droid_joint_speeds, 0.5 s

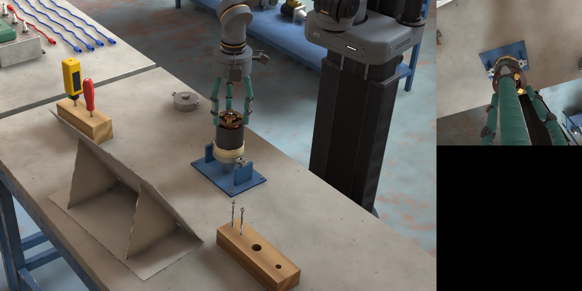R joints -23 27 39 91 -16 58 -38, 611 34 994, 0 0 -100, 31 -95 0, 76. Torso joints 834. Base. Camera 1743 1046 1953, -60 -56 -57, -69 72 2

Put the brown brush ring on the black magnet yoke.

[-0.01, 0.01, 0.04, 0.02, 0.02, -0.07, 0.02, 0.46, 0.000, 0.000, 0.000, 0.000]
